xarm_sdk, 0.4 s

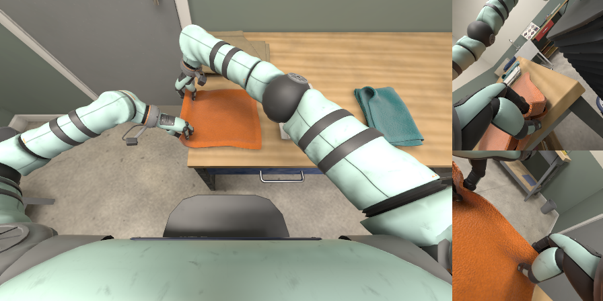R 557 133 820, 0 -24 -97, 0 97 -24, 3, tips 15 35 102, 18 51 106, 3 50 105. L 391 132 821, 0 -25 -97, -1 97 -25, 2, tips 13 -22 104, 18 -36 103, 3 -37 103. Base. Head 0 57. Camera 157 3 1284, 37 0 -93, 0 -100 0
right.set_servo_cartesian([557.2, 133.1, 819.6, -166.1, -0.1, -180.0])
right.set_gripper_position(35)
right.move_thumb(14.8, 34.8, 102.2)
right.move_index(17.8, 51.2, 105.7)
right.move_middle(2.7, 50.2, 105.0)
left.set_servo_cartesian([391.4, 132.0, 820.6, -165.5, 0.1, -179.6])
left.set_gripper_position(20)
left.move_thumb(13.5, -22.2, 103.7)
left.move_index(17.7, -36.3, 103.4)
left.move_middle(3.3, -37.1, 103.2)
base.move(0.0, 0.0, 0.0)
head.move(0.0, 57.3)

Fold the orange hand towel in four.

right.set_servo_cartesian([557.1, 126.2, 840.3, -166.2, -0.1, -180.0])
right.set_gripper_position(0)
right.move_thumb(18.4, 66.3, 82.6)
right.move_index(15.9, 22.7, 90.7)
right.move_middle(3.8, 36.3, 98.1)
left.set_servo_cartesian([391.5, 126.3, 840.9, -165.5, 0.0, -179.6])
left.set_gripper_position(0)
left.move_thumb(17.6, -61.5, 83.7)
left.move_index(13.0, -14.0, 88.1)
left.move_middle(5.2, -25.6, 96.3)
base.move(0.1, 0.1, 0.0)
head.move(-0.1, 57.2)
